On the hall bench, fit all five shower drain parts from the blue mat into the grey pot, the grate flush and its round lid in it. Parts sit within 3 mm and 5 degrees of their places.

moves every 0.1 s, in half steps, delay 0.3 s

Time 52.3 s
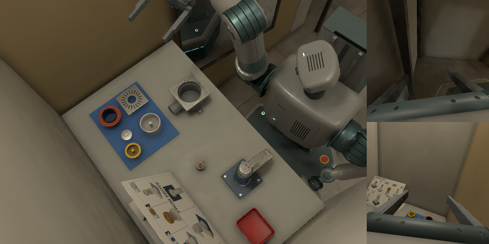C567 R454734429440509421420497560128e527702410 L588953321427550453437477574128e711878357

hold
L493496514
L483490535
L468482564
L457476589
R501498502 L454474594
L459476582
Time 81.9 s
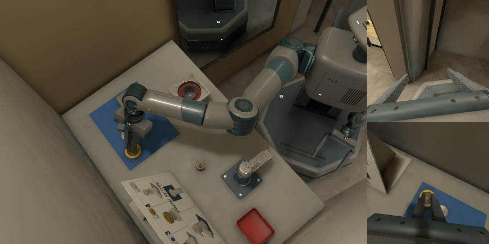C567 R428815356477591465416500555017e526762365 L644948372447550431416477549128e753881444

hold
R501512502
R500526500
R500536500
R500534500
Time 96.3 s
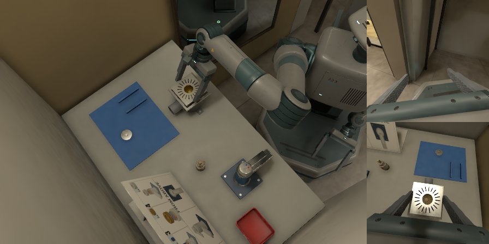C567 R482802409467591475440500580099e559743362 L644948372447550431416477548128e753881444

hold
hold
hold
hold
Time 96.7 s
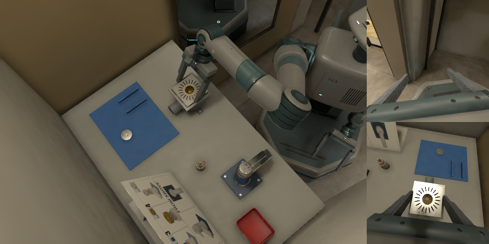C567 R482803409467591475439500580099e560743361 L644948372447550431416477549128e753881444

hold
R500498503
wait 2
R500498503
R500500503
R500502503
R500506503
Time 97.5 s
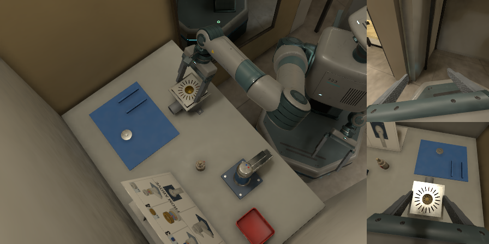C567 R482804409467591475439500580099e559744361 L644948372447550431416477549128e753881444

R501508502
R501510502
R501510502
R501510502
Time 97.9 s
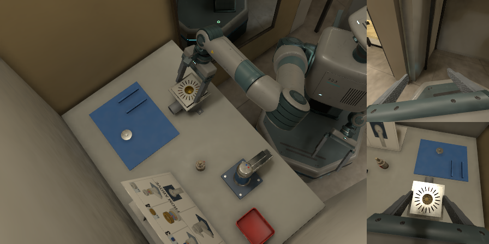C567 R482805409467591475439500580099e559744361 L644948372447550431416477549128e753881444

R501510502
R501496502
hold
hold
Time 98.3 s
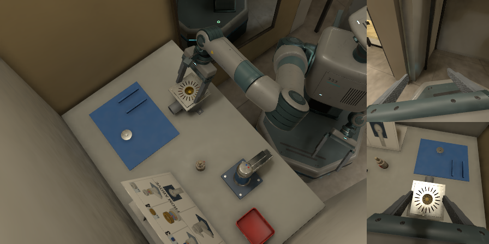C567 R482806409467591475439500580099e558744361 L644948372447550431416477549128e753881444

hold
hold
hold
R501498502500500500510
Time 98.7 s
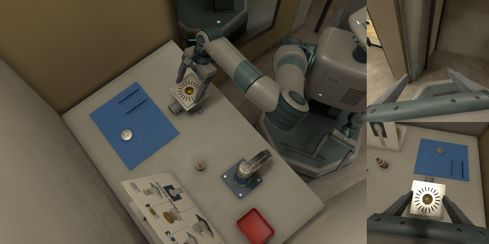C567 R482806409468591475439500580099e558744361 L644948372447550431416477548128e753881444

hold
hold
hold
hold
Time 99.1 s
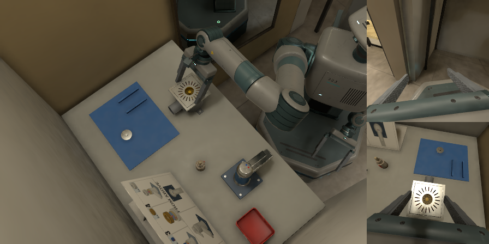C567 R482805409467591475439500580109e558744361 L644948372447550431416477548128e753881444

hold
R492480496
R478464490500500500486
R448462473500496500500
R419476456498490501477
R393494441498486501500
R378504433498486501487
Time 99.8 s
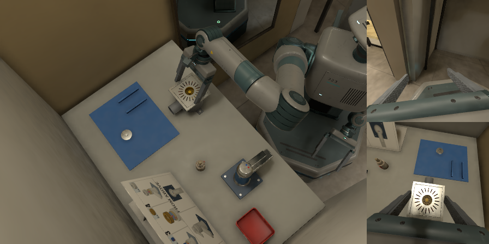C567 R481803408467591475440500580104e558744361 L644948372447550431416477549128e753881444

R373506430498486501500
R371506428497486503487
R370506427497486503500
R370508427497486503487
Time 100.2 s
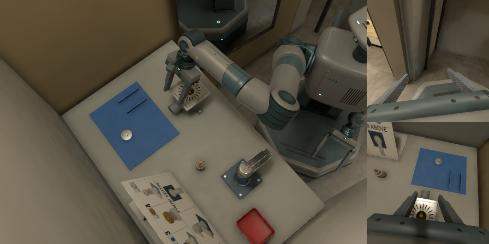C567 R466801400469591474435500576068e550746362 L644948372447550431416477549128e753881444

R371508428497486503500
R375512430497486503488
R389520437495488504500
R404534445498490504500
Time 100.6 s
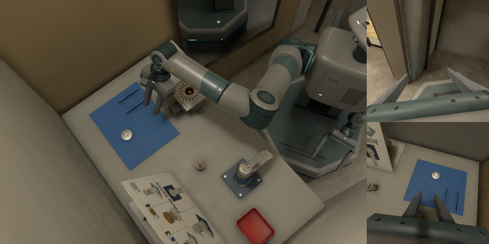C567 R446802389471591471429500571042e537750365 L644948372447550431416477549128e753881444

R425548458498492504500
R444558468498494504500
R466560482
R481554490
